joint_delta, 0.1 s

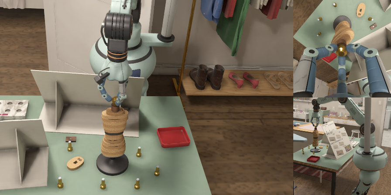R joints 8 34 68 1 72 150, 593 -81 304, 1 0 -100, -93 -36 -1, 23, tips 0 -20 147, 16 9 147, -18 10 147. Torso joints 310. Base. Camera 1527 -155 991, -80 15 -58, 12 99 9

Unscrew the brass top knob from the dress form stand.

R499499501496500248482t500521490i479488486m524487485 B500500500
